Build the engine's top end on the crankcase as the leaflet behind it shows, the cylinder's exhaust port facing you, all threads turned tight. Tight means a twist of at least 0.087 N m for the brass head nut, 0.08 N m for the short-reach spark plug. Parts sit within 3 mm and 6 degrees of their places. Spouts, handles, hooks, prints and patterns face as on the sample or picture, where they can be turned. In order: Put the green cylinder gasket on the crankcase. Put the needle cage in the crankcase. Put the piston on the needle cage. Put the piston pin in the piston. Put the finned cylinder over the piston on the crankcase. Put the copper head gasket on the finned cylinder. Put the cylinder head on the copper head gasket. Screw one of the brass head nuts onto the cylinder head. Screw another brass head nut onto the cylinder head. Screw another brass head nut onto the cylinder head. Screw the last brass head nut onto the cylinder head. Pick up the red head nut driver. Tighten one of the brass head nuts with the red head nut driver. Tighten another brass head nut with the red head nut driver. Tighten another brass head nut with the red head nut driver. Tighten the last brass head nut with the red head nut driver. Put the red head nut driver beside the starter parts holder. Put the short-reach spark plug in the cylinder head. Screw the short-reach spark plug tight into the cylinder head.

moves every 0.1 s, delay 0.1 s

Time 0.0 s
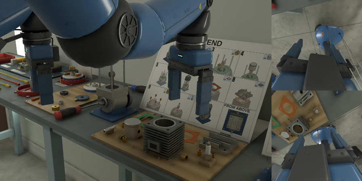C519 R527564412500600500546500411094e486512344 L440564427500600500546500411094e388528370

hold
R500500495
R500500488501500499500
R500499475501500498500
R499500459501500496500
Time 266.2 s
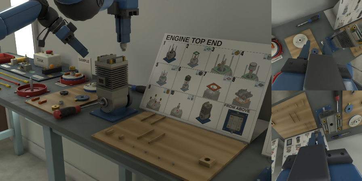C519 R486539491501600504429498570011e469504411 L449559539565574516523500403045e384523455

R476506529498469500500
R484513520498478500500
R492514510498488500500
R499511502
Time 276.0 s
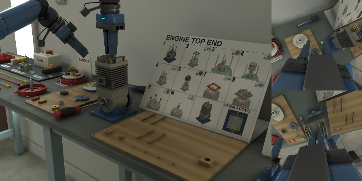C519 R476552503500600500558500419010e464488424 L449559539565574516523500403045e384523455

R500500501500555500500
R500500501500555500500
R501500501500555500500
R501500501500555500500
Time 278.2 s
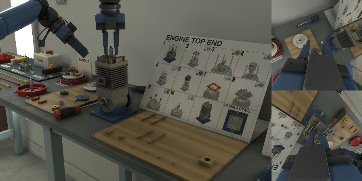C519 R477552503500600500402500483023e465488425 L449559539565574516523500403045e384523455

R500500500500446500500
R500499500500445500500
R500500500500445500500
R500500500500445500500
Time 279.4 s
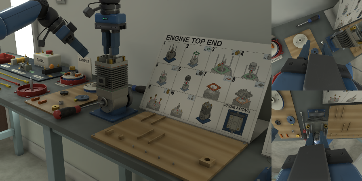C519 R476552503500600501589500454023e464489424 L449559539565574516523500403045e384523455

R500500499500445500500
R500500500500445500500
R500500500500445500500
R500499500500446499500
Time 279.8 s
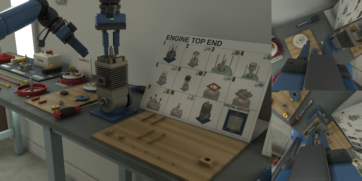C519 R476552503500600501597500526023e465488424 L449559539565574516523500403045e384523455

R500499500500446499500
R500500499500445500500
R500500499500445500500
R500499500500445500500
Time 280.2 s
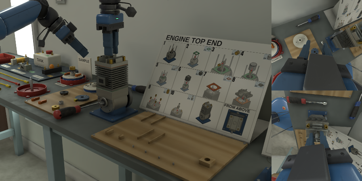C519 R477553503500600500536500593023e465488424 L449559539565574516523500403045e384523455

R500499500500445500500
R500500500500458500477
R500500500500480500500
hold
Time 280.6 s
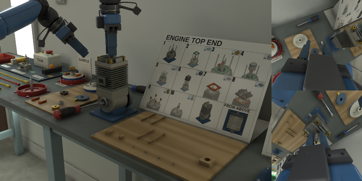C519 R477553503500600500468500595023e465488424 L449559539565574516523500403045e384523455

hold
hold
hold
R499500500500513500500
R499500500500535500500
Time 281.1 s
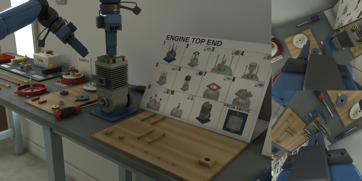C519 R477552503500600500467500594010e465488424 L449559539565574516523500403045e384523455

R499500500500550500500
R499500501500554500500
R499500501500555500500
R499500501500555500500
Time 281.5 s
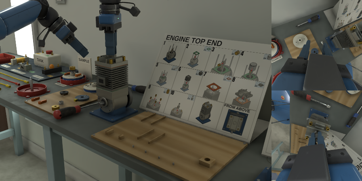C519 R477552503500600500532500595010e465488424 L449559539565574516523500403045e384523455

R500500501500555500500
R500500501500555500500
R500500501500555500500
R500500501500555500500
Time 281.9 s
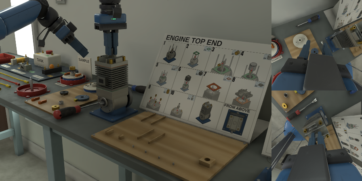C519 R477553503500600500592500540010e465488424 L449559539565574516523500403045e384523455

R500500501500555500500
R500500501500555500500
R500500501500554500500
R500500501500554500500
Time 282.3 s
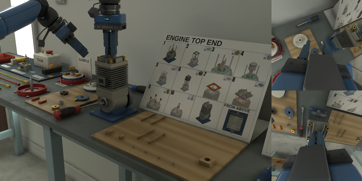C519 R476553503500600500591500458010e464489424 L449559539565574516523500403045e384523455

R500500501500555500500
R500500501500555500500
R501500501500555500500
R501500501500555500500
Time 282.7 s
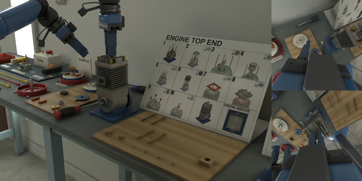C519 R476553503500600500530500405010e464489424 L449559539565574516523500403045e384523455

R501500501500555500500
R501500501500555500500
R501500500500555500500
R501500500500555500500
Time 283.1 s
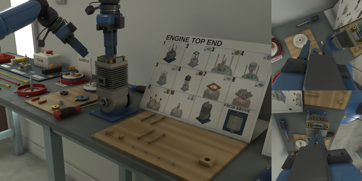C519 R476553503500600500449500414010e464488424 L449559539565574516523500403045e384523455

R500500500500555500500
R500500500500555500500
R500500500500542500500
R500500500500520500500
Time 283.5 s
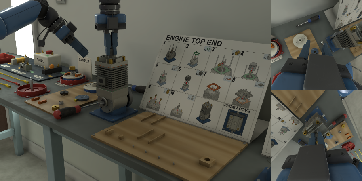C519 R476553503500600500402500480010e464488425 L449559539565574516523500403045e384523455

hold
hold
R500500500500500500513
hold
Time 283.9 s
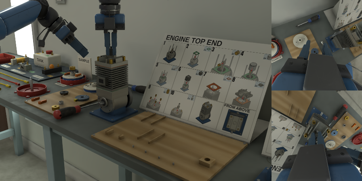C519 R476553503500600500400500498010e464488425 L449559539565574516523500403045e384523455

hold
hold
R500499500500496500500
R500499500500477500500
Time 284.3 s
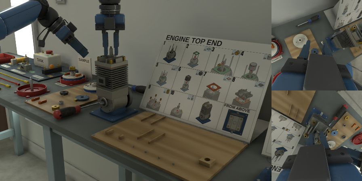C519 R477553503500600500400500497023e464488425 L449559539565574516523500403045e384523455

R500500499500456500500
R500500499500447500500
R500500500500446500500
R500499500500445500500
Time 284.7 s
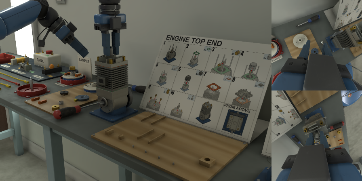C519 R477553503500600500422500437023e464488425 L449559539565574516523500403045e384523455

R500499500500445500500
R500500499500445500500
R500500499500445500500
R500500500500446500500
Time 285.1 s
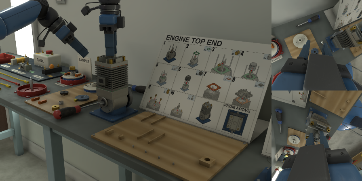C519 R477553503501600500495500400023e464488424 L449559539565574516523500403045e384523455

R500499500500446500500
R500499500500445500500
R500500500500445500500
R500500500499445500500
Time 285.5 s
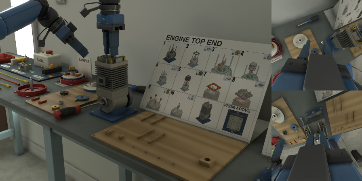C519 R477553503500600501571500429023e464489424 L449559539565574516523500403045e384523455

R500499500499445500500
R499499500500445500500
R499500499500446500500
R500500499500445500500
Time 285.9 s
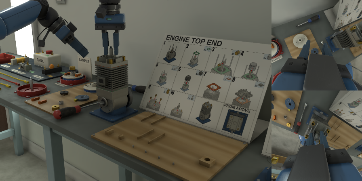C519 R476553503500600500600500505023e464488424 L449559539565574516523500403045e384523455

R500500500500445500500
R500500500500446500500
R500499500500445500500
R500499499500445500500
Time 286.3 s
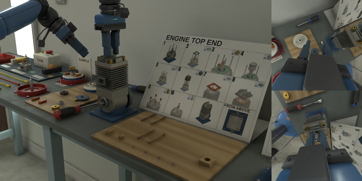C519 R476553503500600500563500578023e464488424 L449559539565574516523500403045e384523455

R500499500500445500500
R500500500500445500500
R500500500500449500477
R500500499500469500500
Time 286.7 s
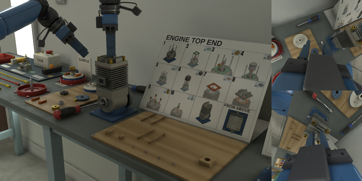C519 R477553503500600500485500599023e465488425 L449559539565574516523500403045e384523455

R500499500500489500500
hold
hold
hold
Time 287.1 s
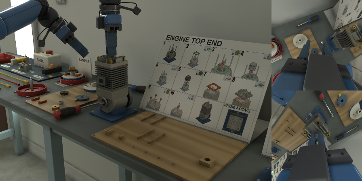C519 R477553503500600500467500594011e465488425 L449559539565574516523500403045e384523455

R499500500501504500500
R499500500501524500500
R499500500500544500500
R499500501500553500500
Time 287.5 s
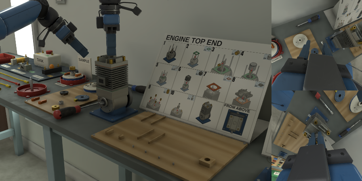C519 R477553503500600500491500600010e465488424 L449559539565574516523500403045e384523455

R499500501500554500500
R500500501500555500500
R500500501500555500500
R500500501500555500500
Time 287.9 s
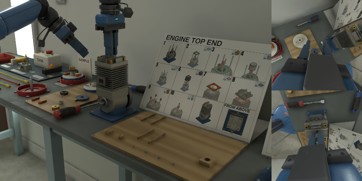C519 R477553503500600500568500574010e465488424 L449559539565574516523500403045e384523455

R500500501500555500500
R500500501500555500500
R500500501500555500500
R500500501500555500500
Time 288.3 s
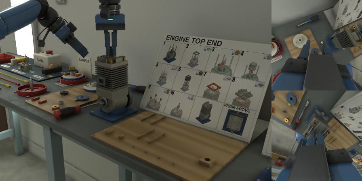C519 R476553503500600500600500499010e464488424 L449559539565574516523500403045e384523455

R500500501500554500500
R500500501500555500500
R500500501500555500500
R500500501500555500500
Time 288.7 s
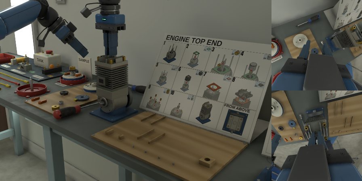C519 R476553503500600500566500425010e464488424 L449559539565574516523500403045e384523455

R501500501500555500500
R501500501500555500500
R501500501500555500500
R501500501500555500500
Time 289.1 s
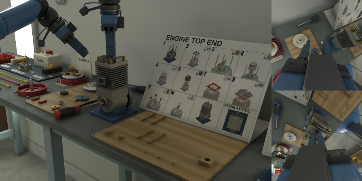C519 R476553503500600500488500401010e464488424 L449559539565574516523500403045e384523455

R501500501500555500500
R501500500500555500500
R500500500500555500500
R500500500500555500500
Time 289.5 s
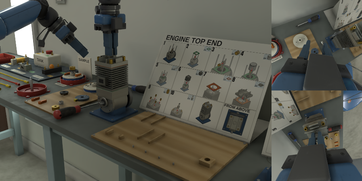C519 R476553503500600500418500442010e464488424 L449559539565574516523500403045e384523455

R500500500500551500500
R500500500500531500500
R500500500500511500500
hold
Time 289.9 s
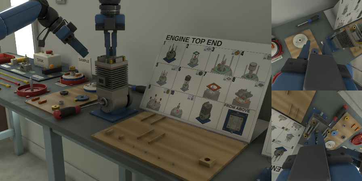C519 R476553503500600500400500498010e465488424 L449559539565574516523500403045e384523455

hold
R500500500500499500513
hold
R500500500500500500500
hold
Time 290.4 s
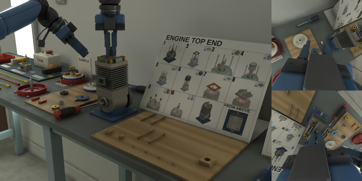C519 R476553503500600500400500498011e465488424 L449559539565574516523500403045e384523455

R500500500500496500500
R500499500500477500500
R500499499500456500500
R500499499500447500500
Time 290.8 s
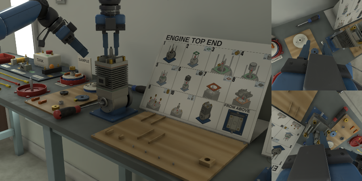C519 R477553503500600500402500483023e465488425 L449559539565574516523500403045e384523455

R500500500500446500500
R500500500500445500500
R500500500500445500500
R500500500500445500500
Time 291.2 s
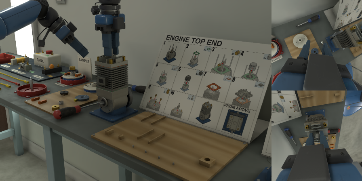C519 R477553503500600500446500416023e464488425 L449559539565574516523500403045e384523455

R500499500500445500500
R500499499500445500500
R500500499500445500500
R500500500500445500500
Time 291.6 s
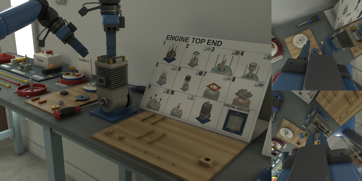C519 R477553503500600500526500403023e464488424 L449559539565574516523500403045e384523455

R500500500500446500500
R500499500500446500500
R500499500500445500500
R500500500500445500500
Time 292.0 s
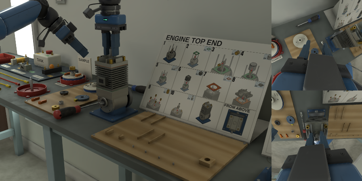C519 R477553503500600500589500454023e464488424 L449559539565574516523500403045e384523455

R499500499500445500500
R499499499500445500500
R500500500500445500500
R500500500500445500500
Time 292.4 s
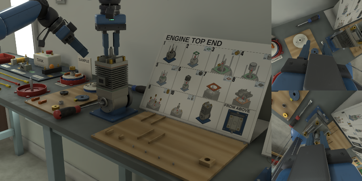C519 R476553503500600500593500536023e465488424 L449559539565574516523500403045e384523455

R500499500500445500500
R500499500500446500500
R500500500500446500500
R500500499500445500500
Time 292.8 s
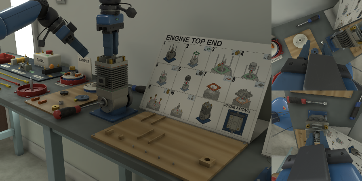C519 R476553503499600500545500589023e465488425 L449559539565574516523500403045e384523455

R500499499501449500477
R500500500501468500500
R500500500
hold
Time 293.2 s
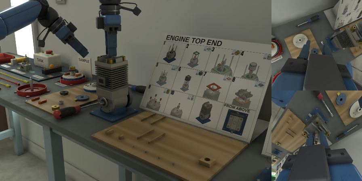C519 R476553503499600500471500596023e465488424 L449559539565574516523500403045e384523455

hold
hold
hold
hold
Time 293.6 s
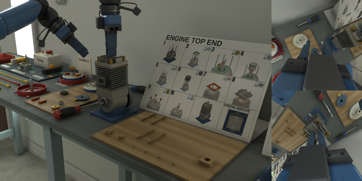C519 R477553503500600500467500595011e465488424 L449559539565574516523500403045e384523455

R500500500500504500500
R500500500500523500500
R500500500500543500500
R500500501500553500500
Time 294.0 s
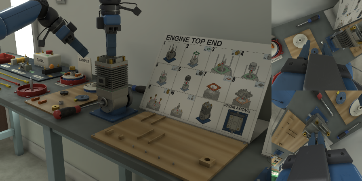C519 R477553503500600500474500597010e465488424 L449559539565574516523500403045e384523455

R500500501500555500500
R500500501500555500500
R500500501500554500500
R500500501500554500500
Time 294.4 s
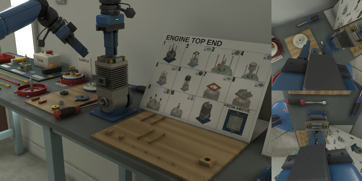C519 R477553503500600500560500580010e465488424 L449559539565574516523500403045e384523455

R500500501500555500500
R500500501500555500500
R500500501500555500500
R500500501500555500500
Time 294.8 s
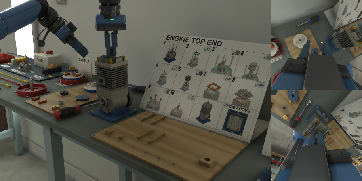C519 R477553503500600500600500510010e464489424 L449559539565574516523500403045e384523455

R500500501500555500500
R500500501500555500500
R500500501500555500500
R500500501500555500500
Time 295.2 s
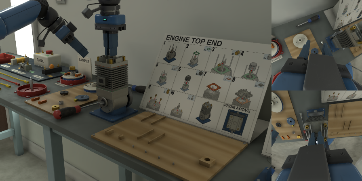C519 R476553503500600500574500432010e464488424 L449559539565574516523500403045e384523455

R500500501500554500500
R500500501500554500500
R500500501500555500500
R501500501500555500500
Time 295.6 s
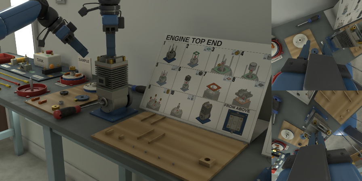C519 R476553503500600500500500400010e464488424 L449559539565574516523500403045e384523455

R501500501500555500500
R500500500500555500500
R500500500500555500500
R500500500500556500500
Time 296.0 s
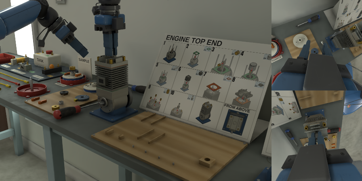C519 R476553503500600500426500433011e464488425 L449559539565574516523500403045e384523455

R500500500500552500500
R500500500500532500500
R500500499500512500500
hold
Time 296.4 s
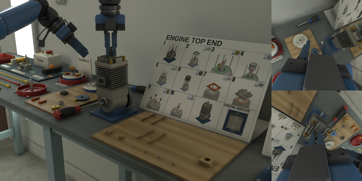C519 R476553503500600500400500496011e465487425 L449559539565574516523500403045e384523455

hold
R500500499500500500530
hold
hold
hold
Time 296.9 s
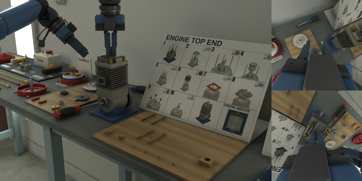C519 R476553503500600500400500498010e465488425 L449559539565574516523500403045e384523455

hold
hold
hold
hold
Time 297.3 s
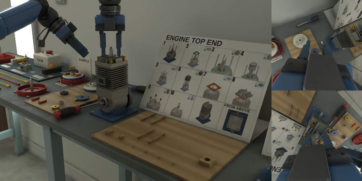C519 R477553503500600500400500498040e465488424 L449559539565574516523500403045e384523455

R500498501
R500493501502500500500
R500487500505500499500
R500480496507499499500
R500475491507498499540
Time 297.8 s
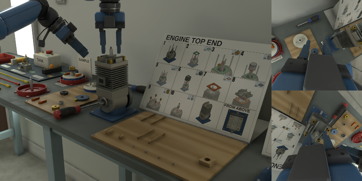C519 R477550504501600503400501498040e464491422 L449559539565574516523500403045e384523455

R500479481508496498540
R499486471509495497540
R499489462509494497540
R500489455510492497538
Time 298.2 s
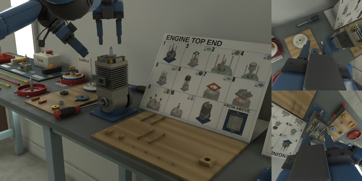C519 R476542496503599516400504493056e463506410 L449559539565574516523500403045e384523455

R499489451508491496500
R499489451506491496500
R499491457504492496500
R499493464503494497500
